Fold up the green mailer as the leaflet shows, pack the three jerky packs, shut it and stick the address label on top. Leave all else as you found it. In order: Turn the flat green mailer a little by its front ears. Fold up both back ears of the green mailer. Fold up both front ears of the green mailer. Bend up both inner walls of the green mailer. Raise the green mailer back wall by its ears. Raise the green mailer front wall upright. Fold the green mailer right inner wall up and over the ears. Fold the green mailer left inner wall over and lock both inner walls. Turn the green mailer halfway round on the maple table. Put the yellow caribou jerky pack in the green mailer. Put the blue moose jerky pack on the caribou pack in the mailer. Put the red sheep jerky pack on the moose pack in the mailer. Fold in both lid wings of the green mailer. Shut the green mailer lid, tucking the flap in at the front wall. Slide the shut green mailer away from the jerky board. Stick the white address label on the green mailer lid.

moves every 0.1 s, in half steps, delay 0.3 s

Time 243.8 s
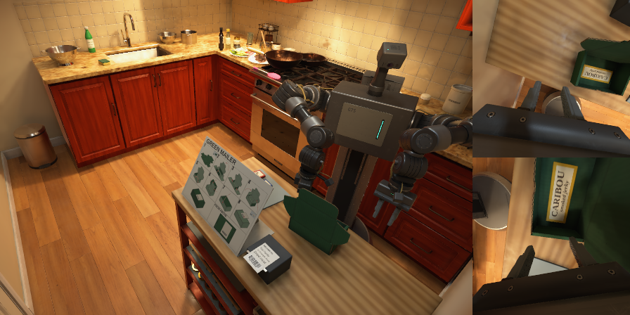C535 R575704467500600499467499406068e560615521 L635683420488598487429500570040e703603440

R407500604503438499500e425500602
R408502602503438499500e424516604
R413508598502442501500e434522600
R424518585500448500500
R450542555500466500500
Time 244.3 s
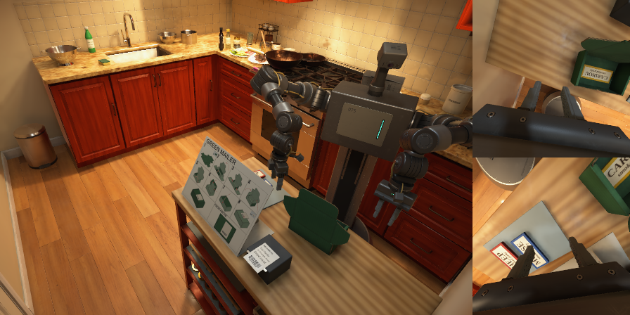C535 R549704496500600500528500404068e535611551 L635683420487598487429500570040e703603440

R480558523502484501500e477544512
R497544503
hold
hold
R501498503
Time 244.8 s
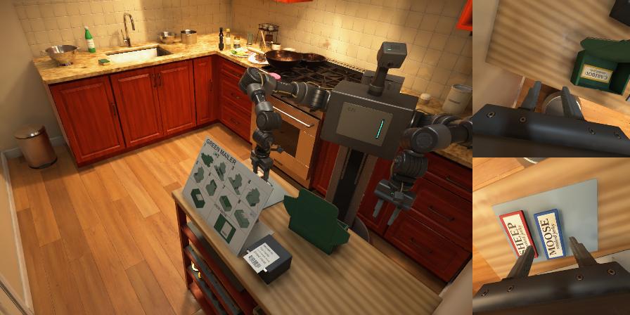C535 R538713508500600500552500414068e527617563 L635683420487598487429500570040e703603440

hold
hold
hold
hold
hold
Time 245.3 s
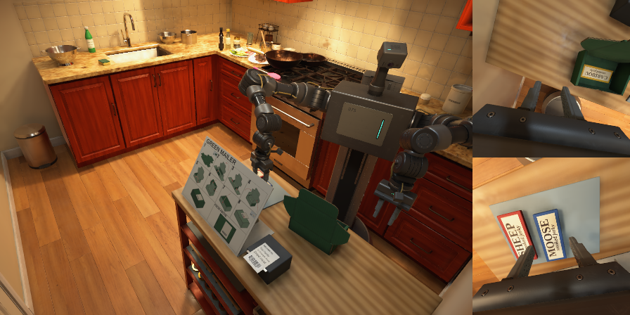C535 R538714508500600500552500414068e526619562 L635683420487598487429500570040e703603440

R500512500
R500524500
R500538500
R499542497
R501542498e491536495
R500536500e490540499
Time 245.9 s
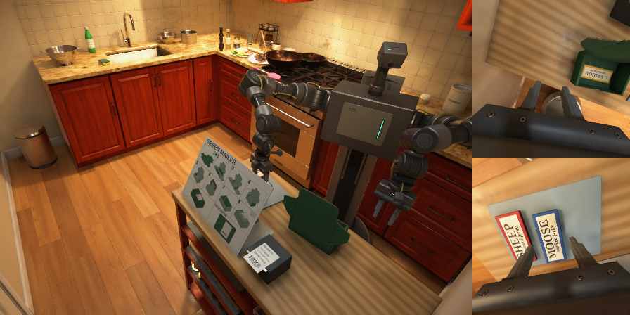C535 R538717508500600501552501414068e526622561 L635683420487598487429500570040e703603440

R499526502e491532503
R500514500e495514503
hold
hold
R500500500
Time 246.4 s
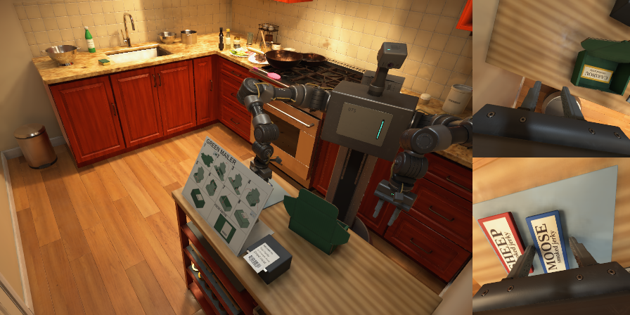C535 R538726508500600501551500414068e524630560 L635683420488598487429500570040e703603440

hold
R500500500500500500493
hold
hold
R500500500500500500493
R500500500500500500493
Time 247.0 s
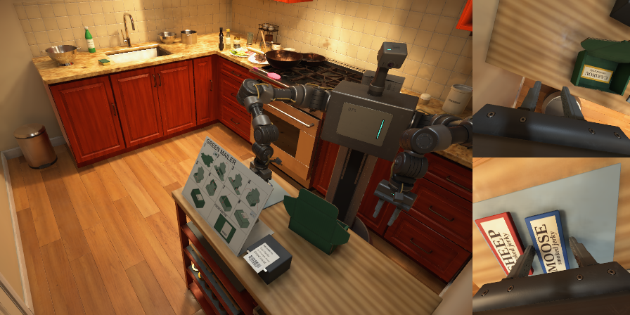C535 R538727508500600501551500414068e524630560 L635683420488598487429500570040e703603440

R500500500500500500493
R500500500500500500493
hold
R500494500500500500493
R500468500500500500504
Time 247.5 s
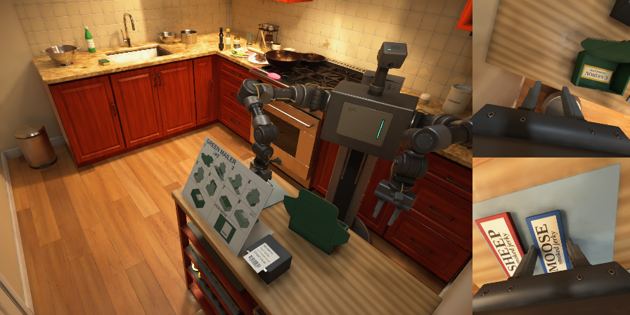C535 R538727508500600500551500414055e524630560 L635683420487598487429500570040e703603440

R500436500
R505408497500504500500
R512398489500510500500
R533420464500526500500e527450475
R556454438500542500500e537468438
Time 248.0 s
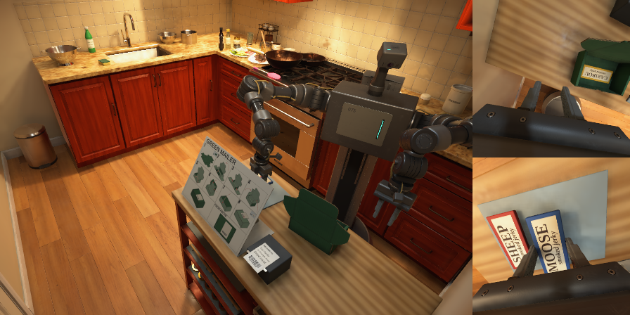C535 R538718508500600500551500414054e524626562 L635683420488598487429500570040e703603440

R575484417502556501500e546488412
R582496411500562500500e556488405
R585500408500566500500e565492403
R584498410498566499500e566502408
R586500410498566499500e569512411
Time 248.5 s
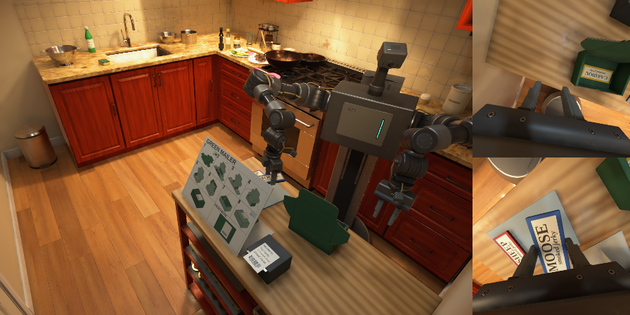C535 R551704494500600500520501402054e532616552 L635683420488598487429500570040e703603440

R584500410498566499500e581502413
R585500408500568500500e591506414
R583500407499564502500e594516419
R583508407499554502500e601530422
R577516412498542499500e610524428
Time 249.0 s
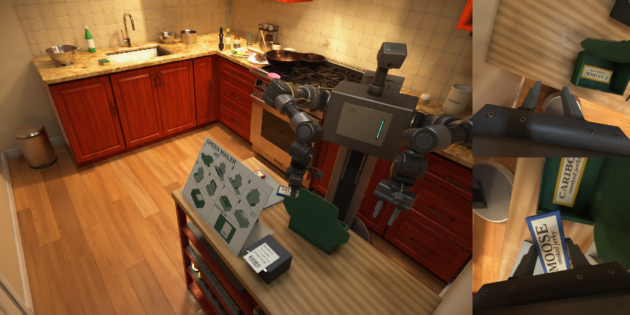C535 R572704471500600500461500408054e551616528 L635683420488598487429500570040e703603440

R565522422498524499500e600526444
R550524438e586528456
R526516464
R506506487
hold
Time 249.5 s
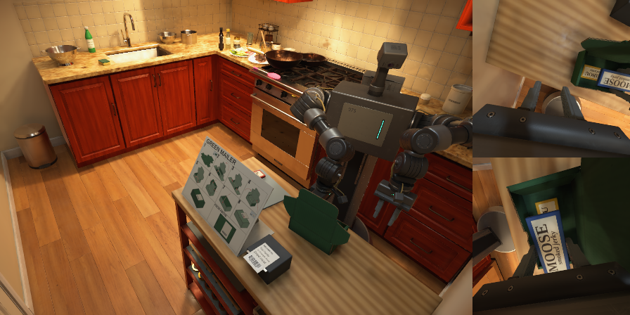C535 R592708449500600501430501429054e577622509 L635683420487598487429500570040e703603440

hold
hold
hold
R500514500
R500530500
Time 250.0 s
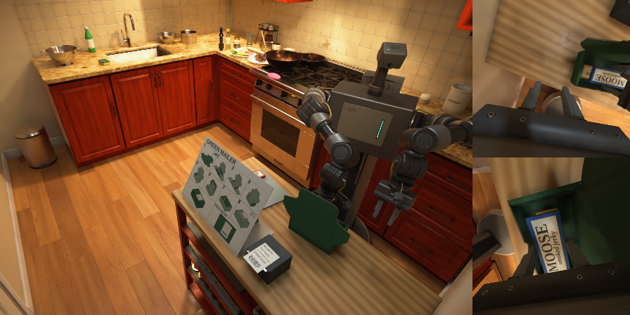C535 R594709446500600500430500428054e584624506 L635683420488598487429500570040e703603440

R498546499
R498550499
R499552502
R500544500
R500530500
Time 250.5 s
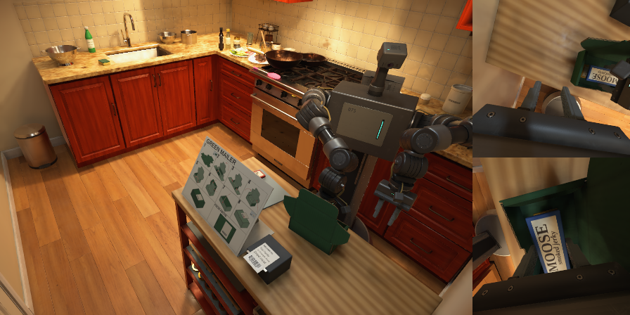C535 R594716446500600500430500428054e583628505 L635683420487598487429500570040e703603440

R500520500
hold
hold
hold
R499500502500500500514
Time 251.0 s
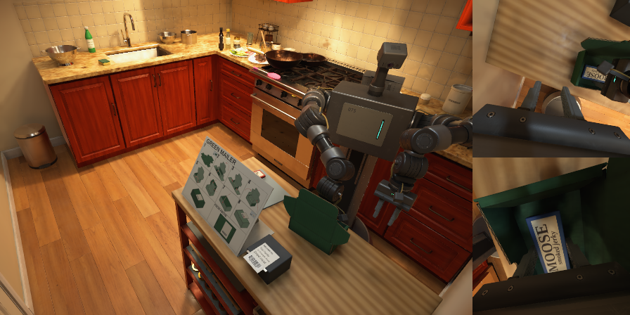C535 R594725445500600500430500428054e583635504 L635683420487598487429500570040e703603440

hold
hold
R500500500
R500494500
R502466501
R501434504
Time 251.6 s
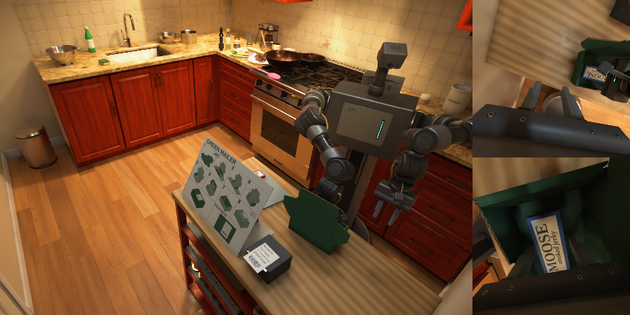C535 R594725446500600500430500428068e583635504 L635683420487598487429500570040e703603440

R496408513500496500500
R486402529500490500500
R460430558500474500500e436424548
R434468588502460501500
R417494606503452499500
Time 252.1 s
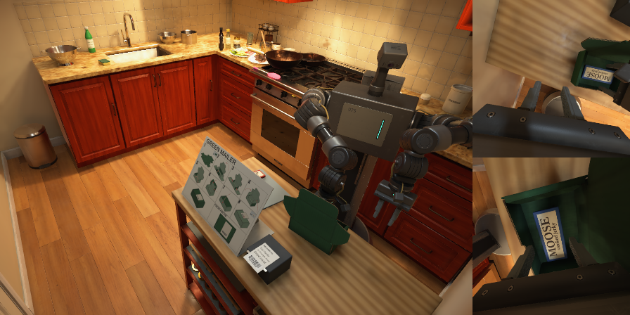C535 R593711447500600500432500427068e581627506 L635683420487598487429500570040e703603440

R411498612501448498500
R413500612500448500500
R415500611502448501500e412474595
R415500611502448501500e423476599
R413500611502448501500e430480604
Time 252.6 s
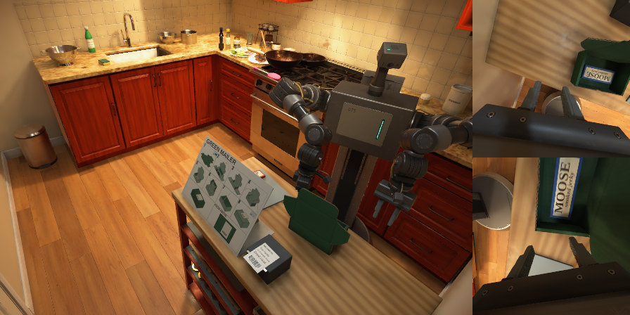C535 R575704471500600499464499407068e558613523 L635683420488598487429500570040e703603440

R415500611503450499500e431496608
R413500611503450499500e429512614
R413500611500448500500e438514619
R414502609500448500500e448514620
R422508603502452501500e455528612
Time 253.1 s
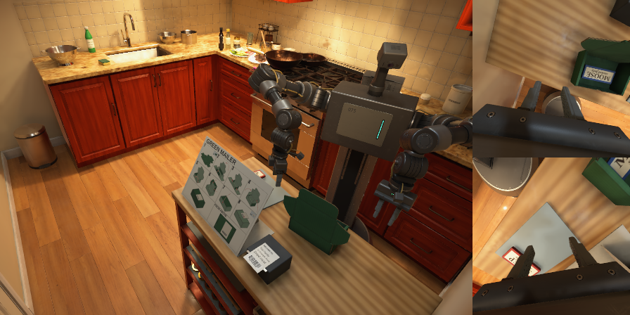C535 R553704499500600500509500400068e537609550 L635683420487598487429500570040e704603440

R428518592502456501500e463538600
R454542558502472501500
R479558527502488501500
R497544503
hold
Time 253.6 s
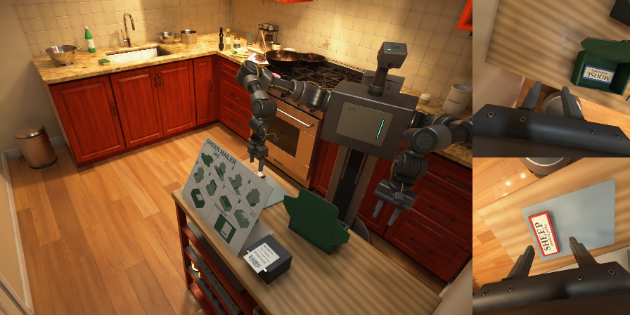C535 R533707525500600500549499413068e523615580 L635683420487598487429500570040e703603440

R503500499499500502500
hold
R499500502
hold
hold
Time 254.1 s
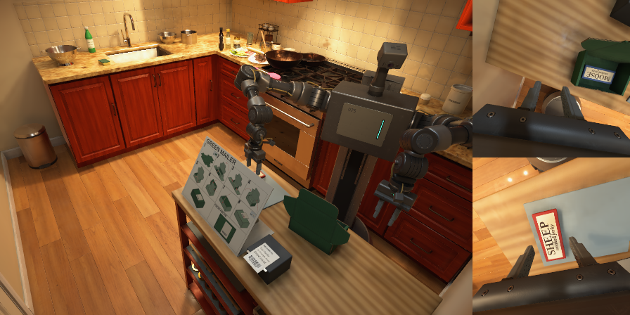C535 R532714526500600500552500414068e521620581 L635683420487598487429500570040e703603440

hold
hold
R500510500
R500524500
R500538500e489538496
R500542500
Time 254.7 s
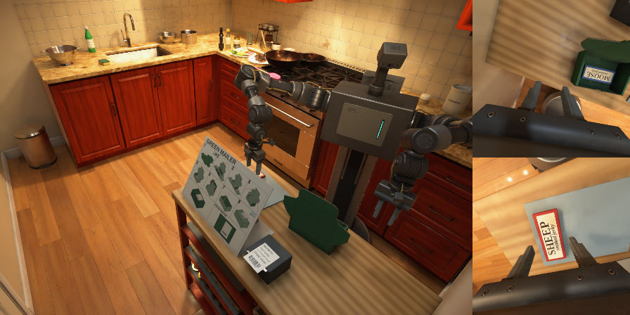C535 R532714527500600500551500414068e521620581 L635683420487598487429500570040e703603440

R500542500
R502536501
R502524501
R500514500
hold
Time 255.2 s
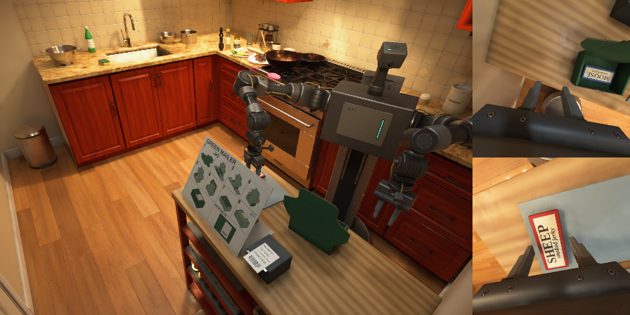C535 R531723526500600500551500414068e519627580 L635683420488598487429500570040e703603440

hold
hold
R500498500500500500493
hold
hold
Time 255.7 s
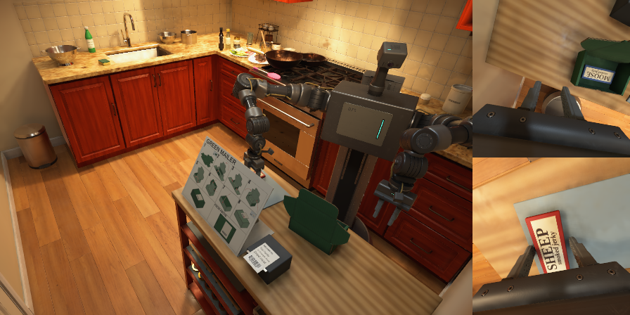C535 R531727527500600500551500414068e519630579 L635683420488598487429500570040e703603440

R500500500500500500493
hold
R503500499500500500493
hold
R500500500500500500493
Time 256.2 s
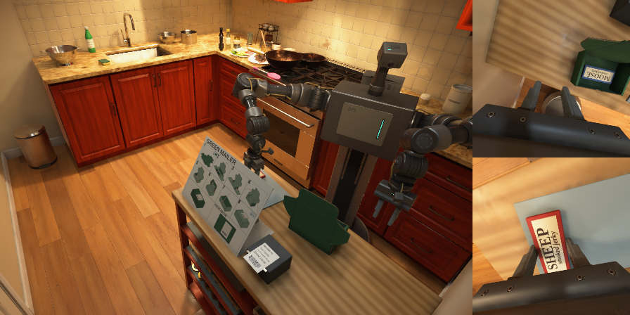C535 R531727527500600500551500414055e519630579 L635683420487598487429500570040e703603440

R500494500500500500504
R500468500
R500436500
R505408497500504500500
R513398487500508500500e518438504
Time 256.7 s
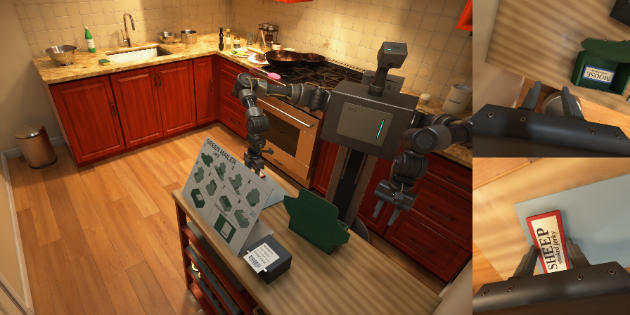C535 R532726526500600500551500414054e519630579 L635683420488598487429500570040e703603440

R533422458500522500500
R555456428500538500500
R573486406503548499500
R578496397501554498500
R580500396500556500500e546494385
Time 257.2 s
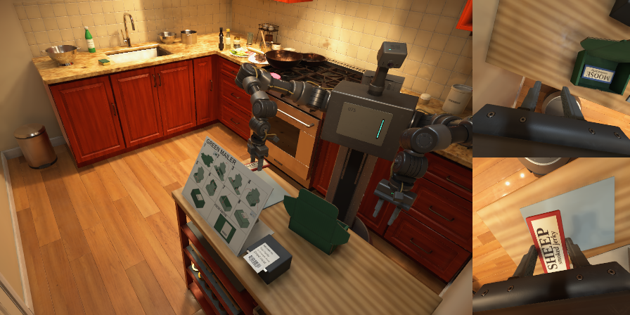C535 R536705521499600499542500409054e522618580 L635683420487598487429500570040e703603440

R582500396498556499500e553498389
R582498396498554499500e561502391
R580500396498554499500e571494397
R580500396500556500500e582494398
R580500396499556502500e587504402
